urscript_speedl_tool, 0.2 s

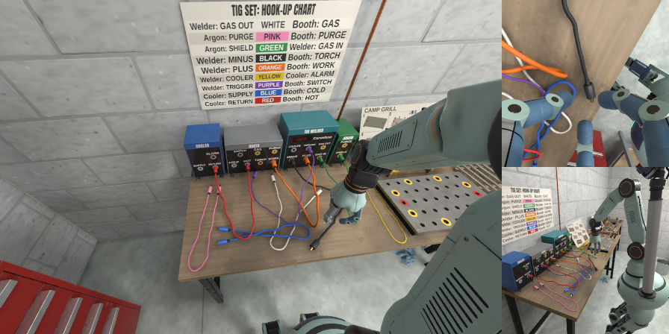R 275 541 296, -5 100 -6, 0 -6 -100, 31, tips 0 -24 146, 20 12 146, -21 11 146. Base. Head -8 46. Camera 685, 0 72 69, 100 0 0

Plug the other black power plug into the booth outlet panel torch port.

speedl(in_tool([-0.006, -0.002, 0.014, -0.08, 0.12, -1.88]), a=5)
rq_move(199)
set_thumb([0.000, 0.000, 0.000])
set_index([0.000, 0.000, 0.000])
set_middle([0.000, 0.000, 0.000])
set_base([0.000, 0.000, 0.00])
set_head([0.00, 0.00])
